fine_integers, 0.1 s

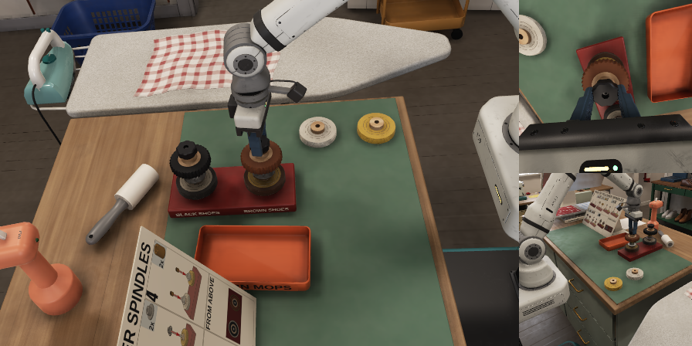R 641 41 173, 0 0 -100, 16 99 0, 36. Base. Camera 542 739 903, 10 -64 -76, -99 -3 -10
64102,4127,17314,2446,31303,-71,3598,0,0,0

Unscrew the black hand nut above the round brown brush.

64064,4053,17384,2309,31320,-73,4698,-3,1,-2
